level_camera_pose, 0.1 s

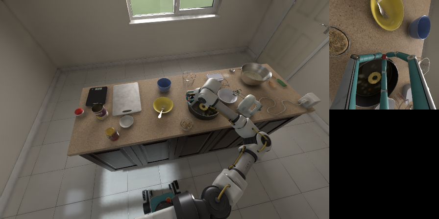R 180 768 616, -25 89 39, 31 -31 90, 13, tips 0 -13 199, 11 7 199, -11 7 199. Base. Head -15 55. Camera 1819, 0 82 57, 100 0 0
R545692404475589539531469590013t500500500i500500500m500500500 B500500500 E500500

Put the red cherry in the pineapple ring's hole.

R562695408486597521528484595000t500506498i491495497m508495497
